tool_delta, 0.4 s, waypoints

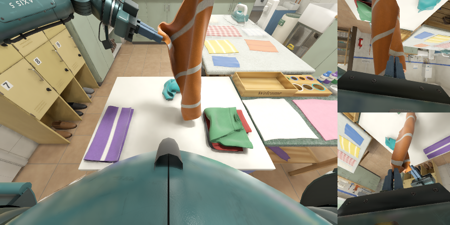R 95 24 382, -13 87 48, -56 33 -76, 4. L -34 158 429, 87 48 13, -9 -11 99, 3. Base. Head 0 52. Camera 1334, 0 78 62, 100 0 0

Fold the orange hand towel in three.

R506497515488488480496 L495499466498521508497
